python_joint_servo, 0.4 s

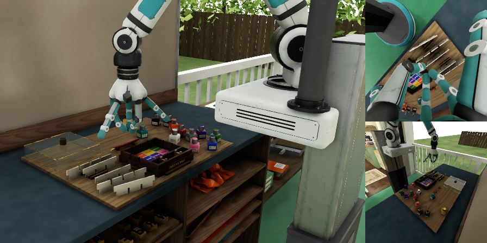R joints -36 25 120 0 35 44, 427 265 205, 0 0 -100, 99 -14 0, 12, tips 0 -14 147, 113 -37 129, 8 11 147, -8 11 147, -113 -37 129. Torso joints 894. Base. Camera -302 937 560, 59 -74 -32, -78 -63 4
arm.servo_j([-0.628, 0.430, 2.094, -0.001, 0.618, 0.771])
arm.gripper.move(0.012)
arm.move_thumb(0.000, -0.014, 0.147)
arm.move_index(0.113, -0.037, 0.129)
arm.move_middle(0.008, 0.011, 0.147)
arm.move_ring(-0.008, 0.011, 0.147)
arm.move_little(-0.113, -0.037, 0.129)
torso.move(0.894)
base.move(0.000, 0.000, 0.000)

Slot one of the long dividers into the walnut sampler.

arm.servo_j([-0.629, 0.427, 2.098, -0.002, 0.616, 0.772])
arm.move_thumb(0.000, -0.015, 0.147)
arm.move_index(0.112, -0.037, 0.129)
arm.move_little(-0.112, -0.037, 0.129)
base.move(0.017, 0.001, 0.018)
